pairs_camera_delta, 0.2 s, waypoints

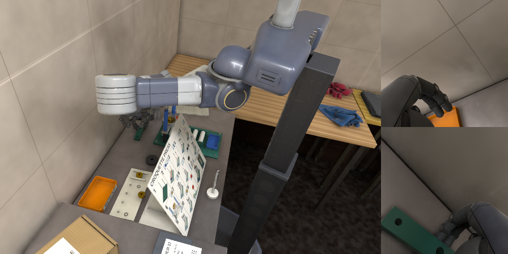R -272 1 1422, -6 69 72, -99 -14 5, 26, tips 15 24 124, 24 65 125, 7 65 125, -10 40 65, -21 39 59. L -219 -11 1030, -10 77 63, 99 9 5, 32, tips 15 -23 124, 23 -70 125, 6 -70 125, -10 -40 66, -21 -39 59. Base. Camera 1744, 10 -77 -63

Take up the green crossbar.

R: position x=+2 y=-1 z=+0 rotation rx=+0.1 ry=+0.3 rz=-0.3 grip=-16 thumb thumb_x=+2 thumb_y=+18 thumb_z=-5 index index_x=-1 index_y=-8 index_z=-3 middle middle_x=-1 middle_y=-8 middle_z=-3 ring ring_x=+0 ring_y=+0 ring_z=-3 little little_x=+1 little_y=+0 little_z=-2 | L: position x=+0 y=+0 z=+0 grip=-1 thumb thumb_x=+0 thumb_y=-1 thumb_z=+0 index index_x=+0 index_y=-1 index_z=+0 middle middle_x=+0 middle_y=+0 middle_z=+0 ring ring_x=+0 ring_y=+0 ring_z=+0 little little_x=+0 little_y=+0 little_z=+0 | base forward=+0 left=+0 turn_left=+0.0
